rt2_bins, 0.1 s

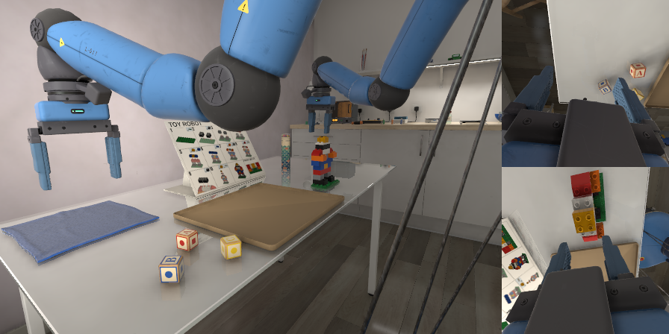R 542 -427 218, 6 -3 -100, -99 -11 -6, 50. L 509 372 183, 0 0 -100, 0 -100 0, 94. Base. Camera -17 484 276, 70 -69 -19, -70 -71 -3

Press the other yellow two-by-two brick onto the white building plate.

0 126 147 128 129 123 128 118 128 128 128 128 128 128 0 128 128 128
